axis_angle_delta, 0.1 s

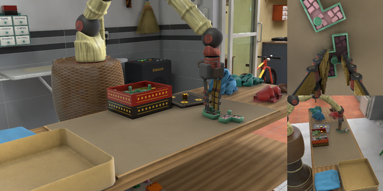R 723 -87 54, 0 0 -100, -62 -79 0, 27. Base. Camera 1042 -1245 398, -47 85 -24, 88 47 -4

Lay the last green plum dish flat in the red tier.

position: 0.0 0.0 -0.1; rotation: 0.06 1.00 0.00 0.1; gripper: 0.0
